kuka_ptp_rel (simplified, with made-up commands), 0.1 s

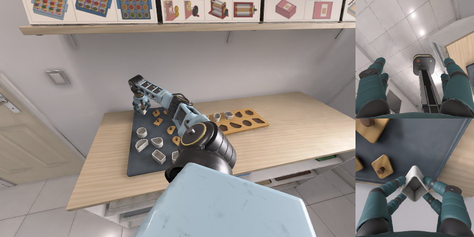R joints 49 57 -28 54 -130 82 120, 535 -618 80, 19 -20 -96, 73 68 0, 31, tips 19 -24 131, 19 24 131, -19 24 131, -19 -24 131. L joints 120 31 -106 71 -66 98 -52, 546 190 311, 0 0 -100, 0 -100 0, 112, tips 19 66 131, 19 -66 131, -19 -66 131, -19 66 131. Torso joints 732. Base. Head -70 42. Camera 84 -80 579, 25 -70 -67, -94 -34 0

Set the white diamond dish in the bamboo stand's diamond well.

R: PTP_REL {A1 -8.95, A2 6.51, A3 3.16, A4 6.12, A5 6.33, A6 -2.56, A7 0.92}
R: GRIP(16.5)
L: PTP_REL {A1 -0.02, A2 0.01, A3 -0.01, A4 -0.05, A5 -0.01, A6 0.00, A7 -0.05}
